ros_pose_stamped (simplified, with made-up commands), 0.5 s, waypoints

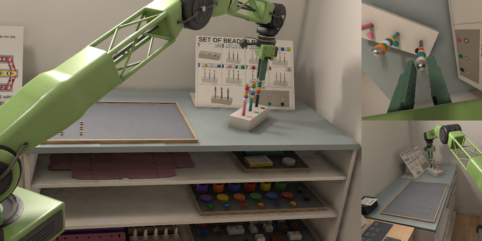R 1081 -340 155, 0 0 -100, 88 47 0, 20. Base. Camera -543 -702 579, 86 36 -35, 41 -91 8
pose: {position: {x: 1.0814, y: -0.3402, z: 0.1547}, orientation: {x: 0.517, y: 0.856, z: 0.001, w: 0.001}}
gripper: {position: 0.0204}
base: {forward: 0.0000, left: 0.0000, turn_left: 0.000}

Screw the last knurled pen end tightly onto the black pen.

pose: {position: {x: 1.0814, y: -0.3401, z: 0.1550}, orientation: {x: 0.276, y: 0.961, z: 0.001, w: 0.000}}
